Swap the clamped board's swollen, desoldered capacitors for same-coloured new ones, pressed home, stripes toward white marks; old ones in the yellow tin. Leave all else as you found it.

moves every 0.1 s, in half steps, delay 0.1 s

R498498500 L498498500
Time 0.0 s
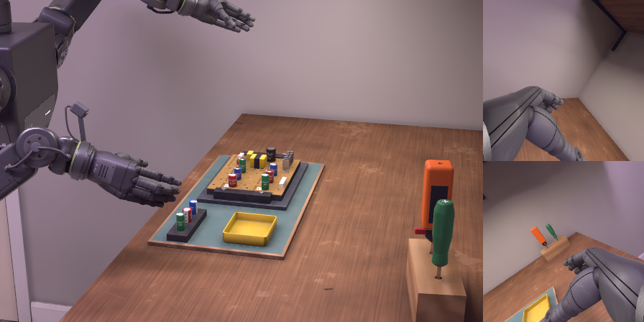C519 R468619568571535561562510422081t513490603i518589604m503590605r489590602l476588586e359641544 L502579704580545460459493409081t513510603i518411604m503411605r489410602l476412586e418552763

B499501506
B495503521
B491505539
B488506551
B488506552
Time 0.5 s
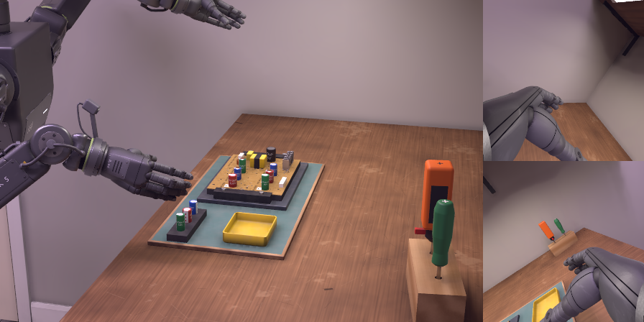C519 R472619575567535566567510426081t513490603i518589604m503590605r489590602l476588586e364641545 L497579713582545465464493407081t513510603i518411604m503411605r489410602l476412586e409552767

B490505544
B494503528
hold
hold
L500500498
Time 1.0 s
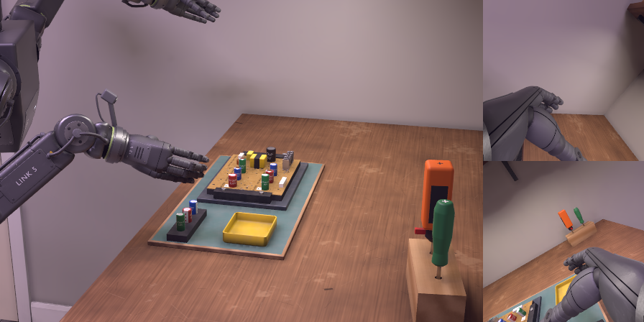C519 R476619593558535574576510436081t513490603i518589604m503590605r489590602l476588586e375641548 L483579734586545476477493403081t513510603i518411604m503411605r489410602l476412586e390552775

hold
hold
hold
hold
hold
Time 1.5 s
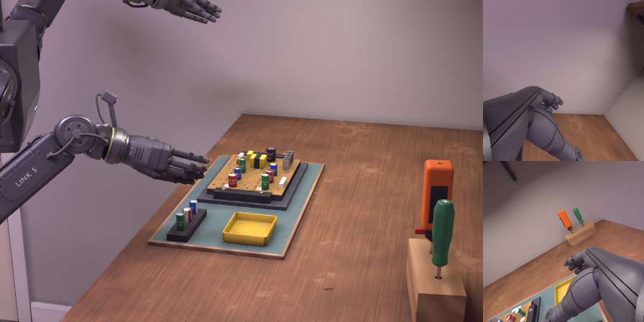C519 R477619592558535574576510436081t513490603i518589604m503590605r489590602l476588586e375641548 L484579733586545476477493403081t513510603i518411604m503411605r489410602l476412586e390552774

hold
Ri499500500m500489500r500496501
Ri497500500m500467492r500476499l501487505
Ri496500500m501452473r501449481l504461502
Ri496500500m502459461r502449459l506446482
Rm502478465r503469455l505458462
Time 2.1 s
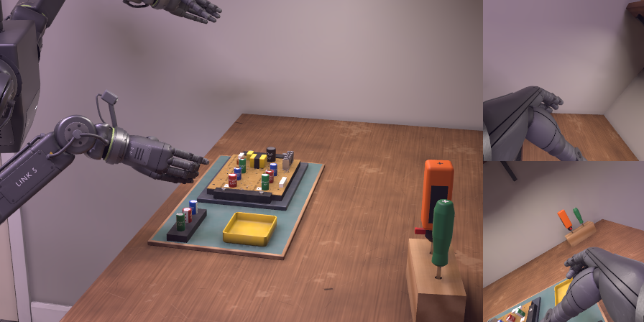C519 R477619592558535574576510436072t513490603i515589604m503558598r489565601l477574591e375641548 L484579733586545476477493403081t513510603i518411604m503411605r489410602l476412586e390552774

Rl503482463
Rr500500489
Rm500500498l500501495
Rr500500499l500500498
R501500504496498500500
R507500509490492497500e516506504
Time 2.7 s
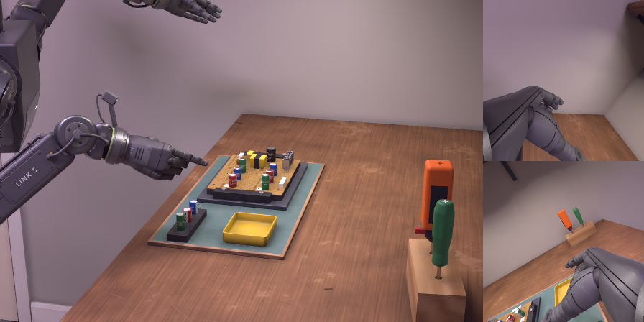C519 R477619592558535574576510436060t513489603i513588604m505537563r492534556l482533552e375641548 L484579733586545476477493403081t513510603i518411604m503411605r489410602l476412586e390552774

R514502518482486496500e529514508
R523502527475478493500e547520514
R531500540465470490500e565522516
R538498551454462484500e580522520
R544496564444454479500e598518524
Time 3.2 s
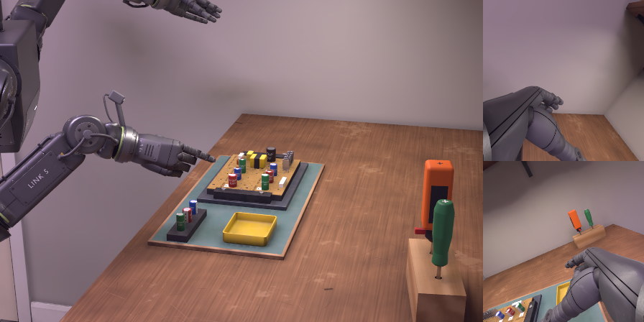C519 R480620596551543574582500443060t513489603i513588604m505537562r492534556l482533551e381644549 L484579733586545476477493403081t513510603i518411604m503411605r489410602l476412586e391552774

R548496583437446474500e611512530
R548502613433436473500e624506538
R545508643429428471500e635498547
R536512664424420466500e642486556
R527512675420414460500e644472560
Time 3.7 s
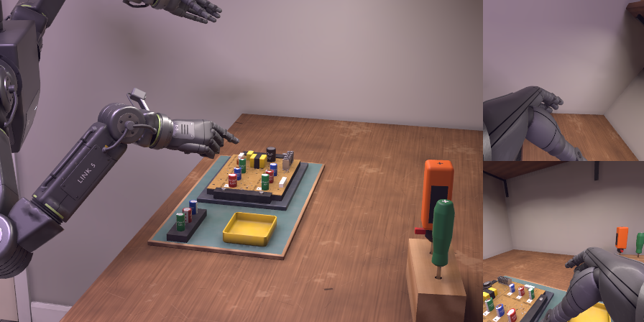C519 R489621614532567567594470485060t513489603i513588604m505537562r492534556l482533551e403646555 L484579733586545476477493403081t513510603i518411604m503411605r489410602l476412586e390552774

R516510675415412455500
R508508664411412451500
R502508647410414446500e626424560
R501508625410418446500e610412552
R502508601414426447500e595406546
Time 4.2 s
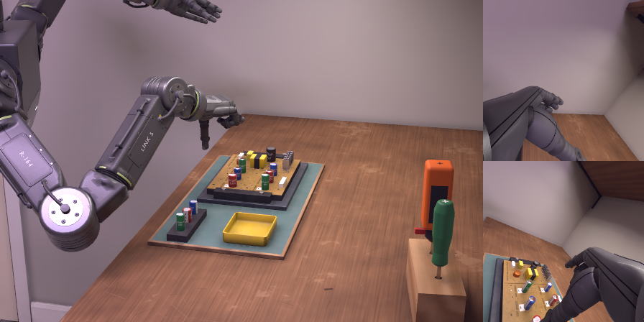C519 R493624644524589539574457552060t513489603i513588604m505537562r492534556l482533551e431638567 L484579733586545476477493403081t513510603i518411604m503411605r489410602l476412586e390552774

R503508575421434452500e578410540
R505508555431444457500e562418536
R507506537440454464500e547428528
R507504523453466472500e534442522
R504500513468476480500e521460513
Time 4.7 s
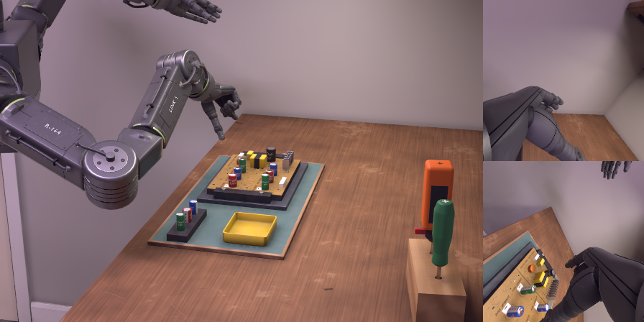C519 R496627661546589501524487596060t513489603i513588604m505537562r492534556l482533551e447621575 L484579733586545476477493403081t513510603i518411604m503411605r489410602l476412586e390552774

R501500504481486490500
hold
R500498500
hold
hold
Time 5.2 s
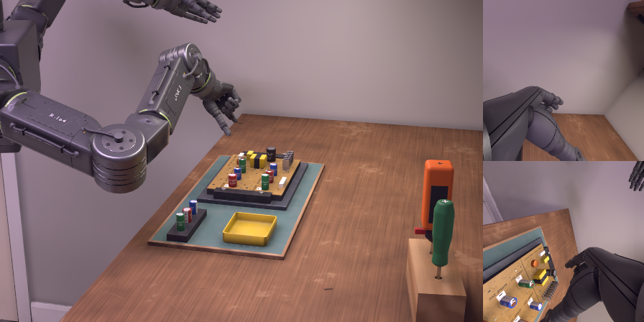C519 R497627662554584493513500599060t513489603i513588604m505537562r492534556l482533551e450615577 L484579733586545476477493403081t513510603i518411604m503411605r489410602l476412586e390552775

hold
hold
hold
R496498498
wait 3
R506502501500488496500t500504501i500496501
R514504504501476494500t500509501i500490501
R518510504501464492500t500512501i500488501
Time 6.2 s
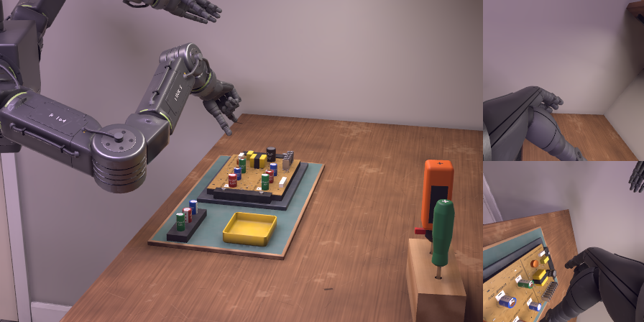C519 R497627663555584495510500600057t513491604i513585605m505537562r492534556l482533551e449615577 L484579733586545476477493403081t513510603i518411604m503411605r489410602l476412586e390552775

R518516504501458492500t500513500i500491499
R516520502501454490500t500512500i500492499
R512524501501454490500t500512500i500490500
R510526499503454490500t500513500i500487500
R506528499503454490500t500503500i500497500l501500499
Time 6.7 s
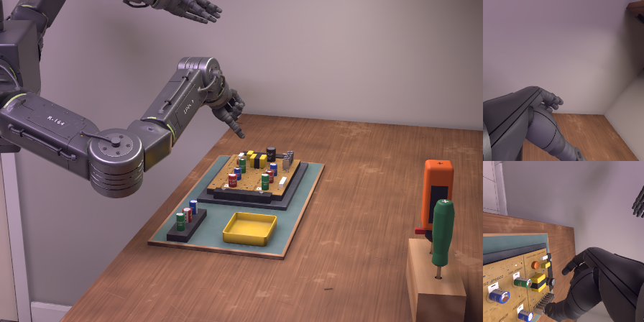C519 R501630664558580512480500598030t513510604i513568605m505537562r492534556l482533551e448617575 L484579733586545476477493403081t513510603i518411604m503411605r489410602l476412586e390552775

R504528497503454490500t500507499i500494499m500500498r500500498l501500498
R504528497503454490500t499500500i500497500m499500500r500500499l500500499
R502530496503460492500t500503500m500500501r500500501
R500530498503468494500t500503500i500498500m500500501r500500501
R498522500502480496500t500505499i500496499
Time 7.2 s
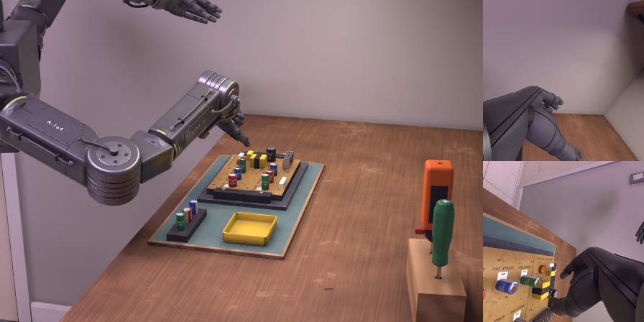C519 R502636664556577531452500588021t512516604i513561605m505536562r492534555l482533550e447620575 L484579733586545476477493403081t513510603i518411604m503411605r489410602l476412586e390552775

R498512500t500501500i500499500
Rt500501500i500498500
Rt500506499i500494499m500500498r500500498l501500499
Rt500501500i500499500m500500499r500500499l501500500
Rt500506499i500495499
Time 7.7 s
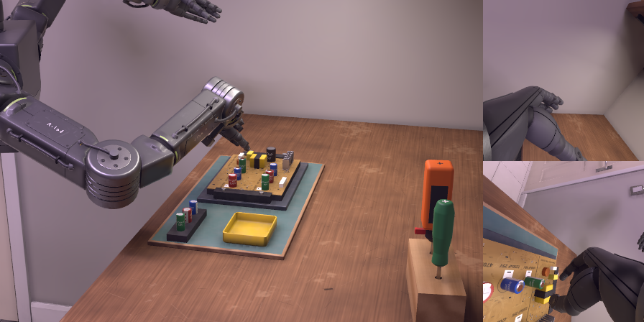C519 R502639665555576535446500584013t513521604i513556605m505537561r492534555l482533549e446622576 L484579733586545476477493403081t513510603i518411604m503411605r489410602l476412586e390552775

R498502498t500497501i500504501m500500501r500500501l500500501
R498512498
R498526498m500500501
R498530498
R498530498t500503500i499497500
R498528500t500506500i499495500
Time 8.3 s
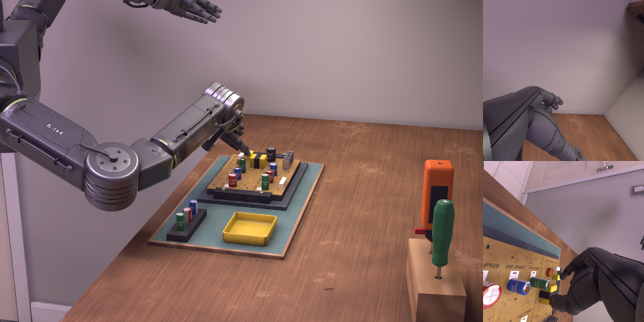C519 R502642664555576535446500584016t513519604i513560605m505536562r492534555l482533550e446624576 L484579733586545476477493403081t513510603i518411604m503411605r489410602l476412586e390552775

R498530500
R498526500t500505500i500494500
R498520498t500504500i501494500
R498512498t500504500i501494500
Rt500499500i501494500
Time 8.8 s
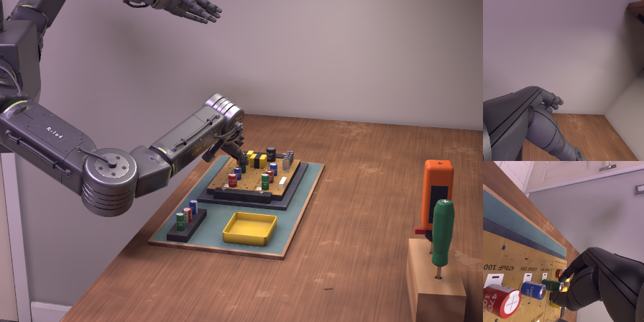C519 R502647664555576535446500584007t513525605i513553606m505536562r492534555l482533550e445626576 L484579733586545476477493403081t513510603i518411604m503411605r489410602l476412586e390552775

Rt501505498i501494498
Rt502512496i502488495m500500498r500500498l500501498
Rt503520493i503482492m500500497l501500498
Ri503482492r500500497
Rm500500497l501500498
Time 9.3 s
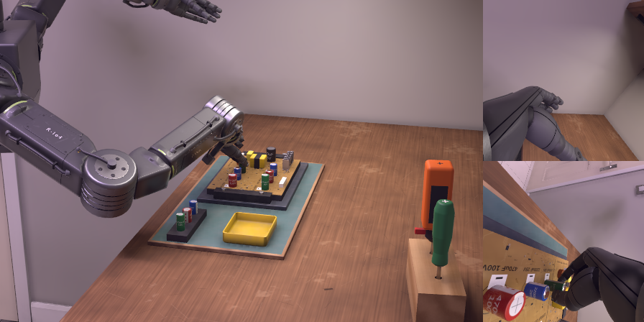C519 R502648664555576535446500584004t512527604i513550605m505537561r492534554l482533549e444627576 L484579733586545476477493403081t513510603i518411604m503411605r489410602l476412586e390552775

R498492500i503482492m500500497r500500498
R498482500r500500498l500500498
R498464500m500500497r500500498l500500498
R497444496500502500500
R498434486500510504500t502519493i503483493m500500498r500500498l500500498e510464487
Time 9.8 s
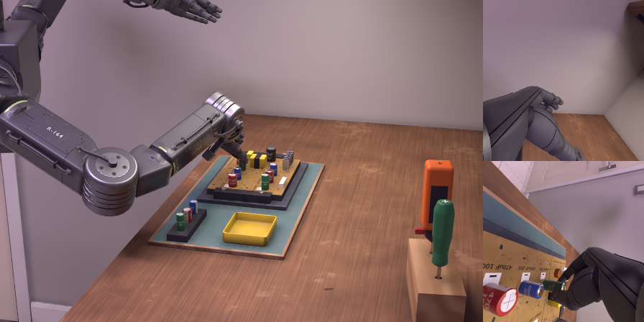C519 R502645664555576535446500584004t513527604i513550605m505537556r492534551l482533546e445626576 L484579733586545476477493403081t513510603i518411604m503411605r489410602l476412586e390552775

R500432468497522508500m500500498r500500498
R502446436495536511500
R504464406492548517500
R505480378493558521500m500501498r500501499l500501499
R505490362493564523500
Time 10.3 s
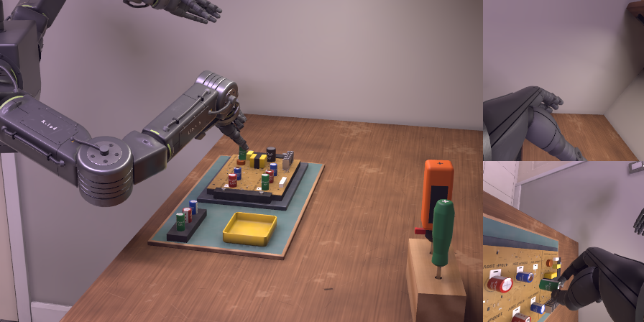C519 R503635653555581521465500594004t513527604i513550605m505537554r492533549l482533544e444619570 L484579733586545476477493403081t513510603i518411604m503411605r489410602l476412586e390552775

R506496352495568526500
R507498350497568526500
R509498348501570526500r499501499l500501499
R509498348503570527500
R509506348505570527500
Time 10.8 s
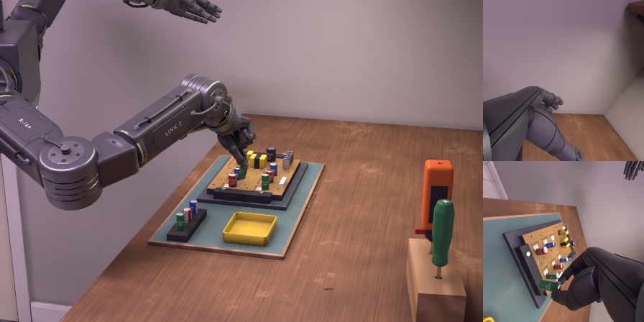C519 R504634623544590496511499599005t513527604i513550605m506538552r492535548l482534543e433613554 L484579733586545476477493403081t513510603i518411604m503411605r489410602l476412586e390552775

R508516354507568525500e444474451
R508532372507560523500e449480459
R507546394506552519500
R505552428504536513500
R501548458503522506500
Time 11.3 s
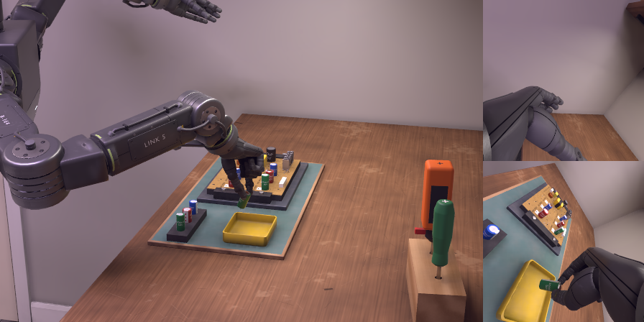C519 R505640596524596486551500586005t513527604i513550605m506538552r491535547l482535542e422609544 L484579733586545476477493403081t513510603i518411604m503411605r489410602l476412586e390552775

R498534482
hold
R498506500500502500500
hold
hold
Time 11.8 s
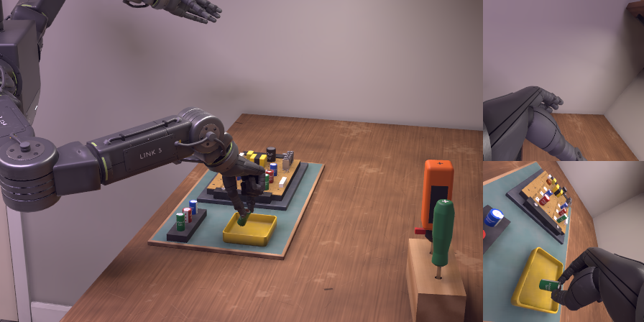C519 R505646593521597485557500582005t513527604i513550605m506538552r491535547l482535542e420610543 L484579733586545476477493403081t513510603i518411604m503411605r489410602l476412586e390552775

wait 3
R498498502
hold
hold
R500512504
R501524506t501515495i502487495r500501500
R501534506t500505499i501495499
R500536502t500499500i500501500r500499500
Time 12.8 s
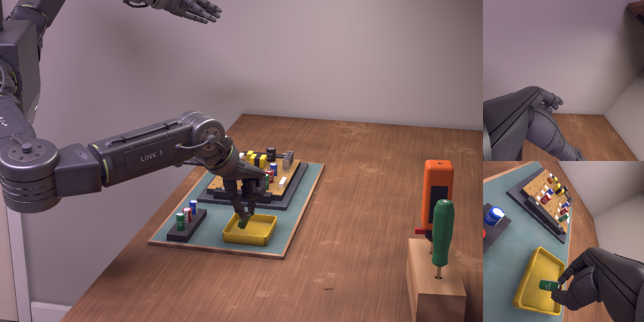C519 R506648593521597485557500582005t513527604i513550605m506538552r491535547l482535542e420610543 L484579733586545476477493403081t513510603i518411604m503411605r489410602l476412586e390552775

R498526500t500499500i500501500r500499500
Rt500498500i500502500
Rt501498500i500502500
Rt501496500i500504500
Rt500497500m500500501r500500501l500500501
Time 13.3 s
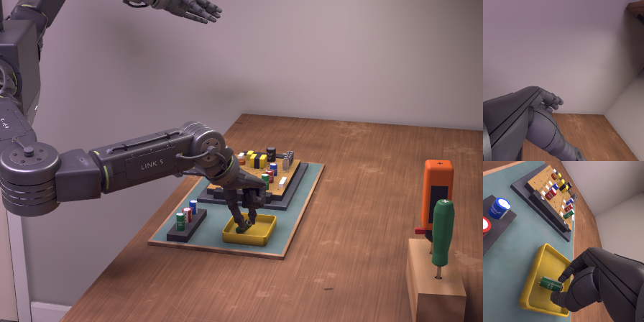C519 R506652593521597485557500582009t513524605i513553605m506538552r491535547l482535542e420612544 L484579733586545476477493403081t513510603i518411604m503411605r489410602l476412586e390552775

Rm500499505r500498502l501498502
Rm500498506r500499505l500499503
Ri500501500m500499506l501498504
R498484502m500498504r500500503l500499505
R496466501500502500500m500499503r500500502
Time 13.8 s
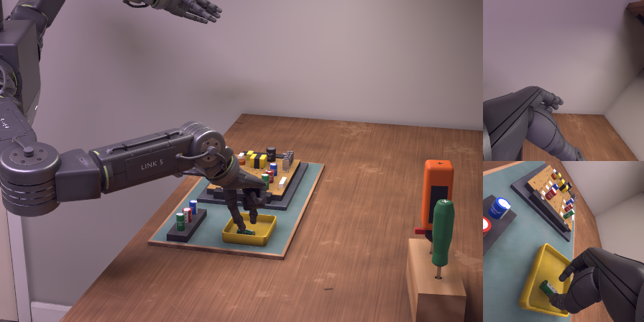C519 R506652593521597485557500582012t513522605i513556605m506536559r491533552l482533546e420612544 L484579733586545476477493403081t513510603i518411604m503411605r489410602l476412586e390552775

R484452502503510504500t500497500i500503500m500500502r500500502l500500502
R464448502507522509500l501500501
R435456502512536514500m500501501r500500502l501500501
R407470503516550518500m500501501
R385484502522558521500
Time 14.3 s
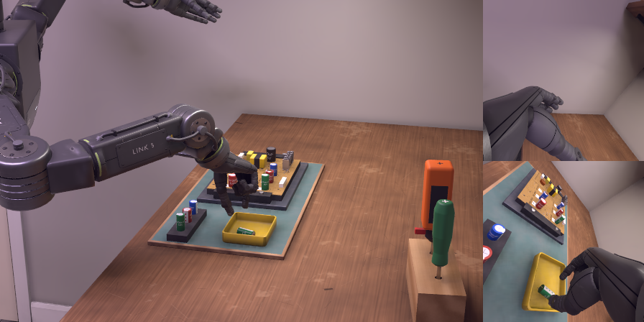C519 R499644594515598487567500574017t513519605i513559605m506536561r491533554l482532550e417609542 L484579733586545476477493403081t513510603i518411604m503411605r489410602l476412586e390552775

R373494502526564521500
R385504504522554517500
R409512505517540512500
R441514505511522507500
R468510502
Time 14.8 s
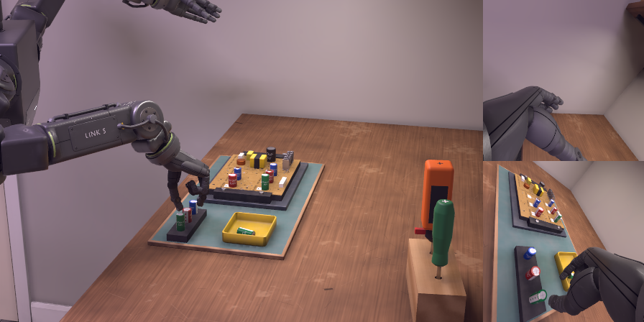C519 R479643595502600497588499547017t513519604i513560605m506536562r491533555l482532550e402598534 L484579733586545476477493403081t513510603i518411604m503411605r489410602l476412586e390552775

hold
hold
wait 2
R496506501
R494514501t500503500i500497500
R492522501t500505500i500495500
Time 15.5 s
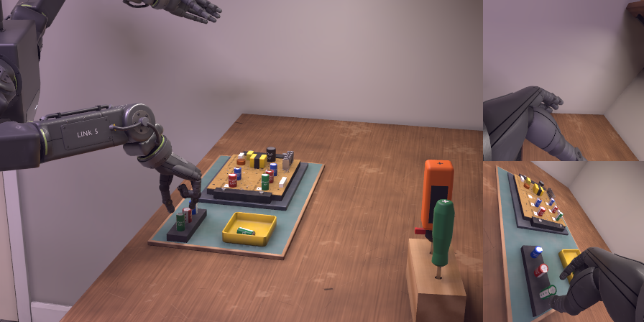C519 R475645595500600500590500543017t513519604i513560605m506536562r491533555l482532550e399596534 L484579733586545476477493403081t513510603i518411604m503411605r489410602l476412586e390552774

R494524501t500505500
R496522500t500505500i500495500
R498518500t500504500i500495500
R498512500t500504500i500495500
Rt499504500i500494500
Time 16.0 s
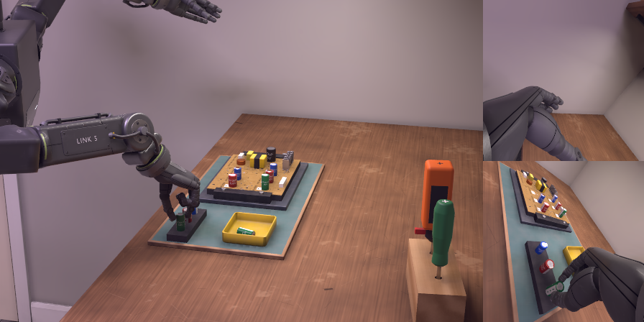C519 R474650595500600500590500543008t513525605i513553606m506536562r491533555l482532550e399597534 L484579733586545476477493403081t513510603i518411604m503411605r489410602l476412586e390552774

Rt500502499i500497499
Rt500506498i501492497m500500499r500501499l500501499
Rt501511496i502488495m500500497r500500498l500500498
Rt501514496i502487495r500500497
R498498500m500500497l501500498
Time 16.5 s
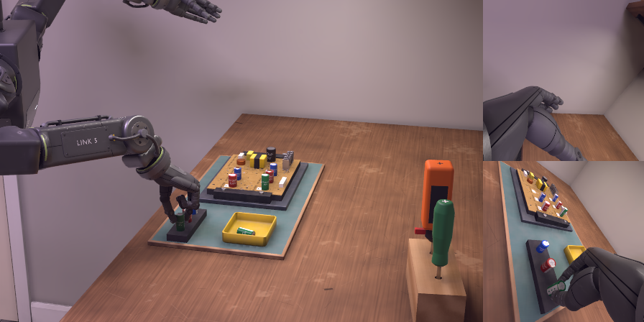C519 R474650595500600500590500543005t513526604i513551605m506537562r492534555l482533549e399597534 L484579733586545476477493403081t513510603i518411604m503411605r489410602l476412586e390552774

R498488502m500500497r500500498l501500498
R498472502r500500498
R500448504m500500497r500500498l500500498
R503426508
R512420534t502513496m500500497r500500498l500500498
